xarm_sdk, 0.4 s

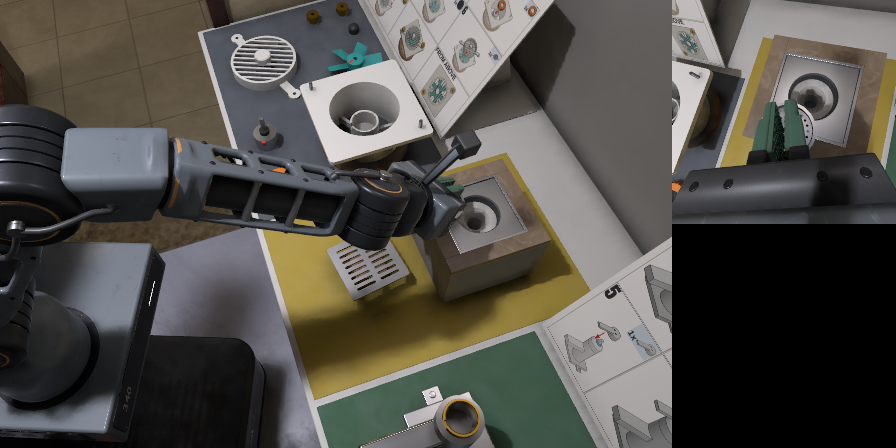R 646 203 158, 55 53 -64, 70 -72 0, 6. Camera 548 -225 816, -7 50 -87, 100 5 -5
arm.set_servo_cartesian([645.8, 202.7, 158.0, 179.6, -50.1, 44.6])
arm.set_gripper_position(58)

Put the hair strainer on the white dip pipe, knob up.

arm.set_servo_cartesian([696.7, 205.1, 147.3, 179.3, -50.6, 42.3])
arm.set_gripper_position(0)
